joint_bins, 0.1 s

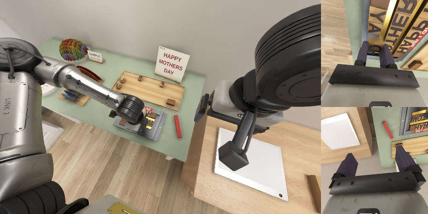R joints 117 31 -85 120 120 -95 91, 360 -80 318, 0 0 -100, 0 100 0, 94. L joints 105 46 -119 138 83 -70 2, 341 177 65, 0 0 -100, 100 1 0, 31. Torso joints 296. Camera 220 23 566, 44 17 -88, 36 -93 0

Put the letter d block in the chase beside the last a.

128 128 128 128 128 128 128 255 127 127 128 129 127 128 129 68 128
